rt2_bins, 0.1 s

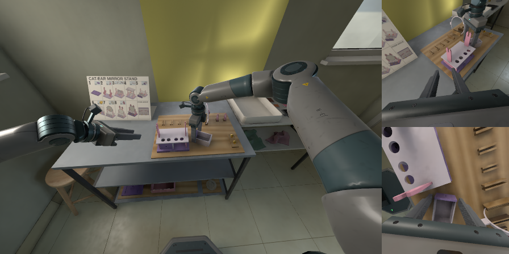R 667 -66 44, 0 0 -100, 90 -43 0, 84. L 562 234 171, 58 -45 -68, -61 -79 1, 40. Base. Head -3 42. Camera 139 -3 590, 74 -4 -67, -5 -100 0

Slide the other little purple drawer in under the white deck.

0 128 128 128 128 128 128 87 128 128 128 128 128 128 176 128 128 128 128 128
